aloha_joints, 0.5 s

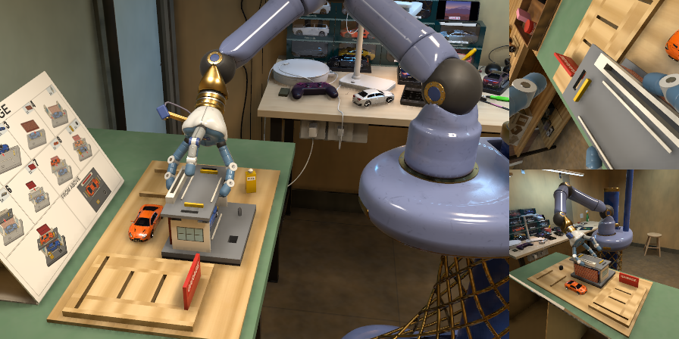R joints 63 59 63 104 3 37 86, 565 31 135, 27 73 -63, -16 -61 -78, 101, tips 0 -58 147, 51 29 147, -51 30 147. Torso joints 540. Base. Camera 610 977 684, -14 -86 -49, -99 16 0
[1.098, 1.025, 1.100, 1.817, 0.046, 0.647, 1.508, 0.71, 0.000, -0.058, 0.147, 0.051, 0.029, 0.147, -0.051, 0.030, 0.147, 0.540, 0.000, 0.000, 0.000]

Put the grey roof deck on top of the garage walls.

[1.091, 1.043, 1.085, 1.816, 0.040, 0.634, 1.496, 0.60, 0.000, -0.058, 0.147, 0.043, 0.028, 0.147, -0.042, 0.028, 0.148, 0.540, 0.000, 0.000, 0.000]
